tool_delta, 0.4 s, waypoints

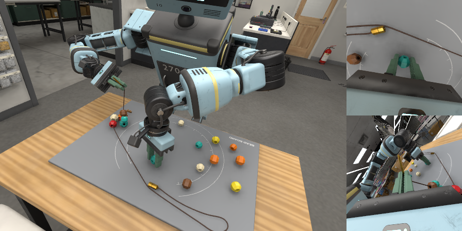R -150 314 622, 75 -1 -66, -51 64 -58, 4. L -7 455 415, 2 100 1, -65 1 76, 30. Base. Camera 475, 6 56 83, 99 -11 0

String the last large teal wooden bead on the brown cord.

R501501500501500500496 L500507480500500501470 B500500500
